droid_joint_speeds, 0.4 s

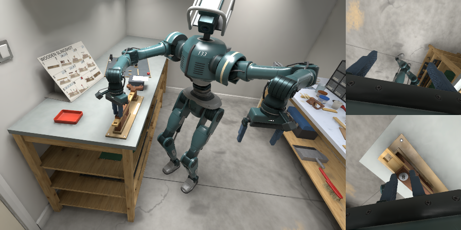R joints 82 12 -80 62 -101 93 36, 568 -65 116, 0 0 -100, 22 -98 -1, 27. L joints 9 107 -3 93 -73 95 -133, 353 535 268, -1 0 -100, 71 -71 -1, 110. Torso joints 427. Base. Camera 930 649 690, -60 -55 -58, -73 68 10

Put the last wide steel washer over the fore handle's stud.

[0.04, 0.00, 0.02, 0.01, 0.02, 0.04, 0.01, 0.72, 0.01, 0.00, -0.01, 0.00, 0.00, 0.00, 0.00, 0.00, 0.000, 0.000, 0.000, 0.000]
